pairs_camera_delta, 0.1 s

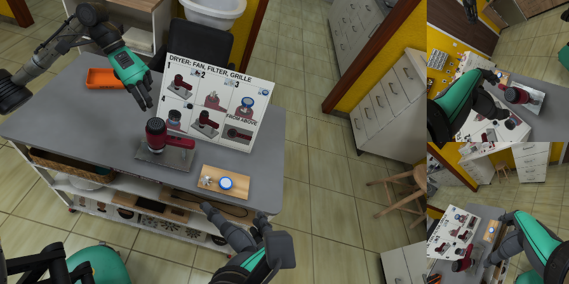R 38 127 397, -31 -38 87, 84 31 44, 96, tips 15 -12 123, 21 106 124, 4 106 125, -13 107 122, -28 104 102. L -221 -130 662, 1 49 87, -67 -64 37, 71, tips 15 -4 125, 24 -90 125, 7 -90 125, -10 -40 66, -21 -39 60. Base. Camera 760, 16 -60 -79

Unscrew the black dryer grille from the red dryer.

R: position x=+0 y=+0 z=+0 rotation rx=+0.1 ry=+0.0 rz=+0.0 | L: position x=+16 y=+15 z=+11 rotation rx=-3.7 ry=+5.3 rz=+14.3 grip=-1 thumb thumb_x=+0 thumb_y=+0 thumb_z=+0 index index_x=+0 index_y=+0 index_z=+0 ring ring_x=+0 ring_y=-1 ring_z=+0 little little_x=+0 little_y=+0 little_z=+0 | base forward=+0 left=+0 turn_left=+0.0
